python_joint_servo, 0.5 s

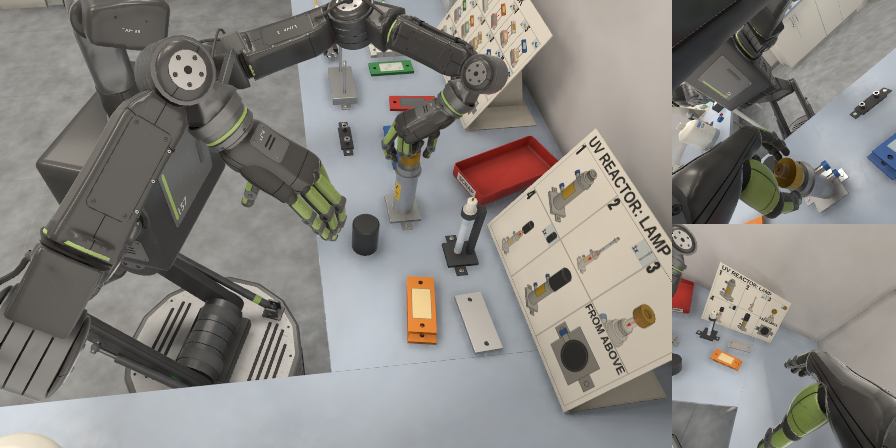R joints 142 46 -84 108 -75 103 -116, 359 -171 416, 0 0 -100, 100 0 0, 96, tips 15 -12 123, 21 106 124, 4 106 125, -13 107 122, -28 104 102. L joints 107 31 -105 63 135 -115 -126, 470 219 176, 0 -1 -100, 96 29 -1, 51, tips 15 -14 125, 24 -79 126, 6 -80 126, -10 -40 66, -22 -39 60. Torso joints 306. Base. Camera 524 -582 937, -16 60 -78, 97 25 0
right.servo_j([2.478, 0.800, -1.459, 1.882, -1.301, 1.796, -2.019])
right.gripper.move(0.096)
right.move_thumb(0.015, -0.012, 0.123)
right.move_index(0.021, 0.106, 0.124)
right.move_middle(0.004, 0.106, 0.125)
right.move_ring(-0.013, 0.107, 0.122)
right.move_little(-0.028, 0.104, 0.102)
left.servo_j([1.861, 0.546, -1.831, 1.098, 2.357, -2.009, -2.201])
left.gripper.move(0.051)
left.move_thumb(0.015, -0.014, 0.125)
left.move_index(0.024, -0.079, 0.126)
left.move_middle(0.006, -0.080, 0.126)
left.move_ring(-0.010, -0.040, 0.066)
left.move_little(-0.022, -0.039, 0.060)
torso.move(0.306)
base.move(0.000, 0.000, 0.000)

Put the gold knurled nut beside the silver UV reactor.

left.servo_j([1.859, 0.538, -1.832, 1.088, 2.353, -2.016, -2.205])
left.gripper.move(0.041)
left.move_thumb(0.015, -0.020, 0.125)
left.move_index(0.024, -0.073, 0.126)
left.move_middle(0.006, -0.074, 0.126)
left.move_little(-0.022, -0.039, 0.059)
